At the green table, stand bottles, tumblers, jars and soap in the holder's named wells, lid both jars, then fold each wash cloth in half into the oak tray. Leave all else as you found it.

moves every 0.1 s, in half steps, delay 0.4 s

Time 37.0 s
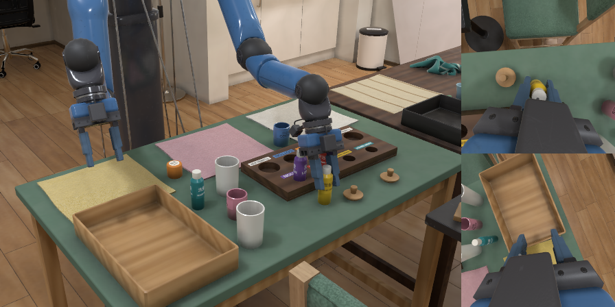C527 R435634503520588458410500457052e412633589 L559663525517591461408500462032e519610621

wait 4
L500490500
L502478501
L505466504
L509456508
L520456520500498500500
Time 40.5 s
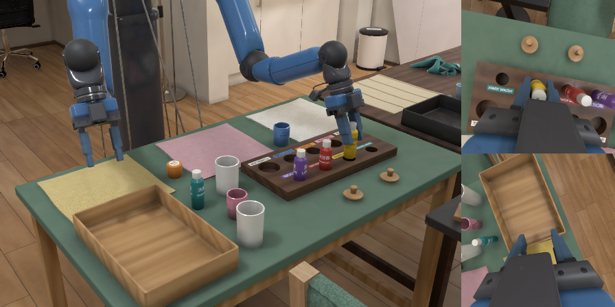C527 R435634503520588458410500457052e412633589 L583654568526590466420500441031e521627648

L500510500
L500512500
L500514500
L500514500
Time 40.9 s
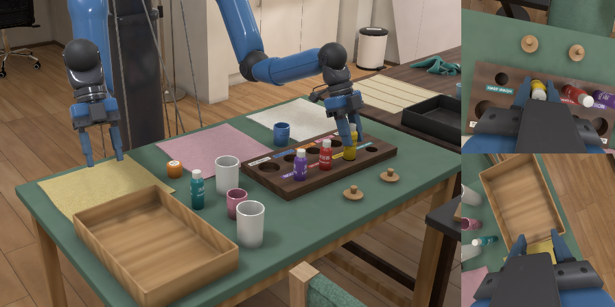C527 R435634503520588458410500457052e412633589 L583655568526590466420500441031e521627648

L499512502
L499510502
L500506500
hold
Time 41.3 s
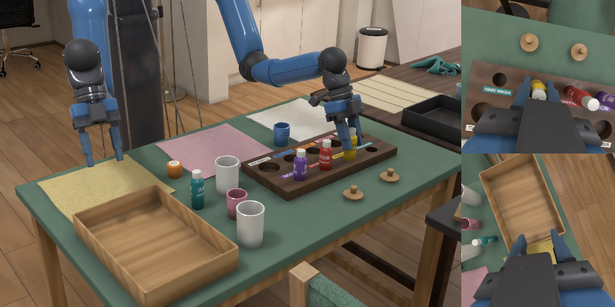C527 R435634503520588458410500457052e412633589 L583659568525590466420500441031e520627648

hold
L499500502500500500523
hold
hold
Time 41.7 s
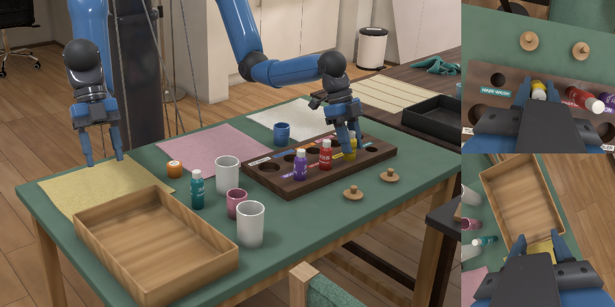C527 R435634503520588458410500457052e412633589 L583660568525590466420500441031e520628649

L500500500
hold
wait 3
L499492502
L496482505
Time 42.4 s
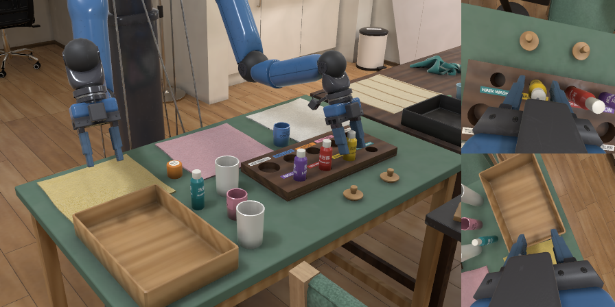C527 R435634503520588458410500457052e412633589 L583661568525590466420500441054e520628649

L493468508
L492456512
L488444514
L484436513502502501500
L472442505502504501500
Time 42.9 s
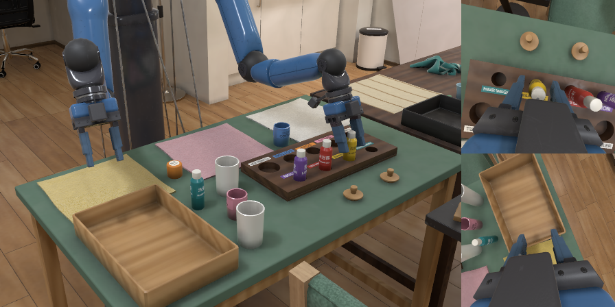C527 R435634503520588458410500457052e412633589 L583659569526590466420500441054e520628649

L458456493500506500500
L442474482500508500500
L430488471500510500500
L422498465500512500500
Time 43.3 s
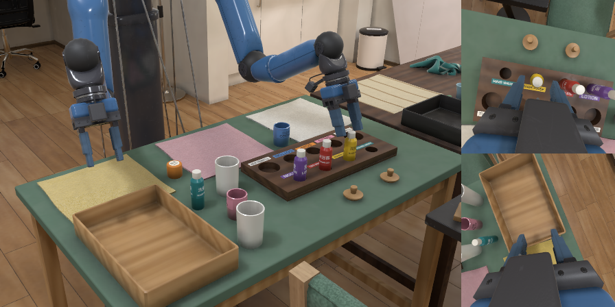C527 R435634503520588458410500457052e412633589 L580647571525591466419500441054e520627648

L421500464500514500500
L422500465502514501500
L422500465502514501500
L421500464499514502500
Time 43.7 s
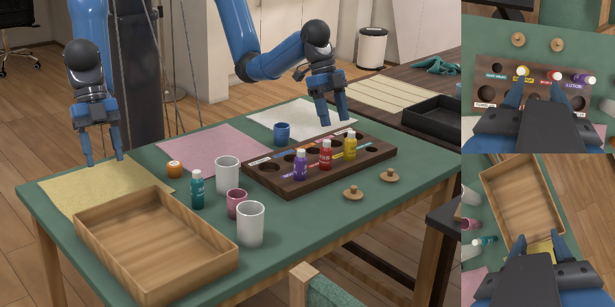C527 R435634503520588458410500457052e412633589 L568640568523590464416500446054e517628647

L421500464499512502500
L421500464500512500500
L421500464500514500500
L419500465500514500500
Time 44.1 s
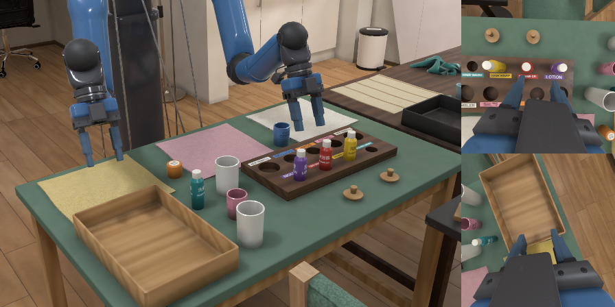C527 R435634503520588458410500457052e412633589 L550640560519591463411501455054e511628644

L419500465499514502500
L421500464499514502500
L421500464500514500500
L421500464500512500500
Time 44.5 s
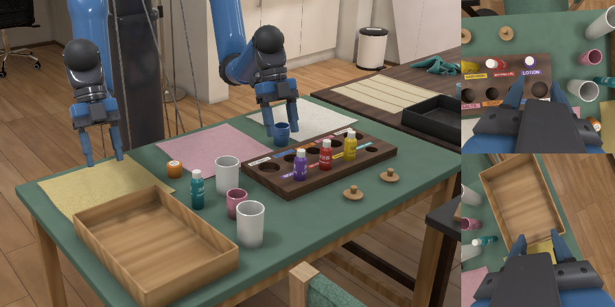C527 R435634503520588458410500457052e412633589 L534641553516591461407501463054e505628641

L422500465499512502500
L421500466499514502500
L421500466500514500500
L425502465500512500500
